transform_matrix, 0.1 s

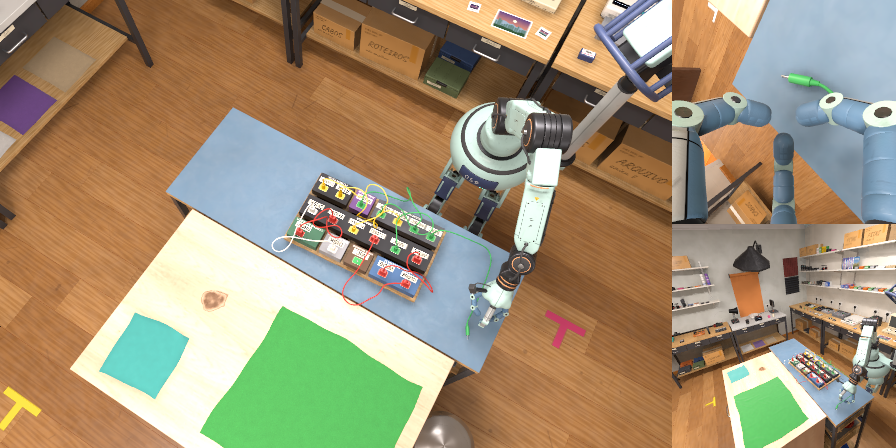R 565 212 76, 58 2 -81, -81 -3 -58, 23, tips 0 -20 132, 17 9 133, -17 10 133. Base. Camera 1089 -24 1626, -34 -18 -92, -51 86 2
matrix: 0.037 -0.811 0.584 0.565 -0.999 -0.030 0.021 0.212 0.000 -0.585 -0.811 0.076; gripper: 0.023; thumb: 0.000 -0.020 0.132; index: 0.017 0.009 0.133; middle: -0.017 0.010 0.133
base: 0.000 0.000 0.000

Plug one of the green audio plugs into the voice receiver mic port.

matrix: 0.193 -0.786 0.588 0.564 -0.981 -0.157 0.112 0.204 0.005 -0.598 -0.801 0.077
